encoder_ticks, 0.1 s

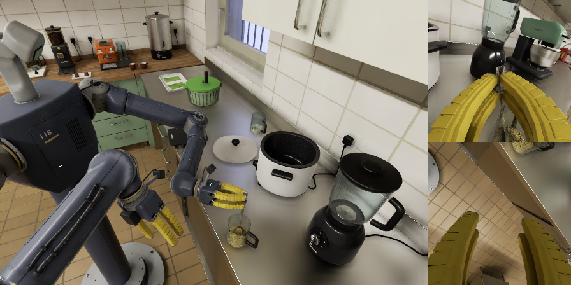R joints 89 43 -75 125 -142 120 139, 538 -179 232, 34 4 -94, 93 -18 33, 63. L joints 66 25 -93 107 5 -99 -33, 721 53 158, 100 -3 0, -3 -93 36, 1. Camera 759 -474 802, -22 76 -61, 96 28 0
3061,2535,1200,3475,427,3416,3628,63,2802,2333,991,3271,2106,923,1671,1

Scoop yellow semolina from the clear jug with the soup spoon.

3061,2535,1200,3474,427,3416,3628,62,2786,2333,1007,3267,2093,934,1704,0
